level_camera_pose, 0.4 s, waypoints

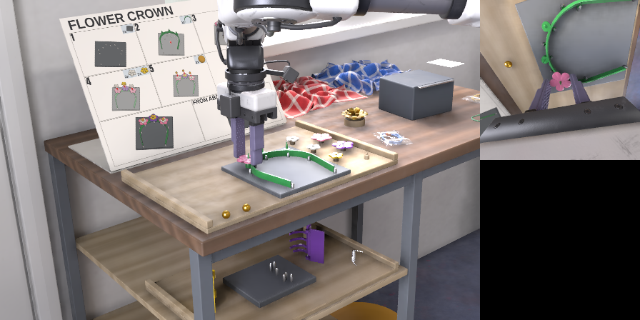R -3 428 1125, -1 100 -1, 60 0 -80, 39. Camera 469, -1 36 93, 100 4 0
R499607531499600499560500420039

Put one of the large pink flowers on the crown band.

R499607531499600499560500420054
